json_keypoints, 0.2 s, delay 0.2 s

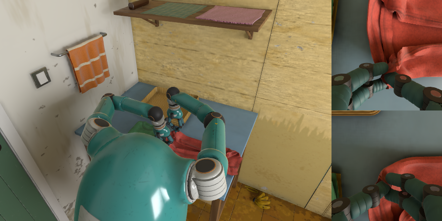R 502 107 849, -4 -8 -100, 10 -99 7, 0, tips 0 -5 142, 12 6 144, -12 3 144. L 373 99 847, 19 -9 -98, 9 -99 11, 0, tips 0 6 143, 12 -6 144, -12 -6 144. Base. Camera -355 -358 1718, 68 42 -60, 50 -87 -4
{"right": {"points": [506.5, 116.4, 968.3, 500.8, 117.3, 848.0, 502.9, 97.4, 849.5], "thumb": [0.0, -4.9, 142.2], "index": [11.5, 6.5, 144.3], "middle": [-11.5, 3.4, 143.7]}, "left": {"points": [350.0, 109.6, 964.6, 373.5, 88.9, 848.4, 371.7, 108.7, 846.2], "thumb": [0.0, 5.6, 142.7], "index": [11.5, -6.0, 144.4], "middle": [-11.5, -5.7, 144.0]}, "base": [0.0, 0.0, 0.000]}

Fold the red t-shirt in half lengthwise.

{"right": {"points": [508.0, 77.7, 1014.9, 502.2, 82.7, 894.7, 504.2, 62.9, 895.4], "thumb": [0.0, 18.7, 126.2], "index": [11.5, -13.8, 133.2], "middle": [-11.5, -14.8, 133.7]}, "left": {"points": [351.3, 71.6, 1010.2, 375.4, 55.7, 893.3, 373.7, 75.6, 891.9], "thumb": [0.0, -3.6, 138.6], "index": [11.5, 1.9, 141.6], "middle": [-11.5, 2.3, 141.5]}, "base": [0.0, 0.1, 0.000]}
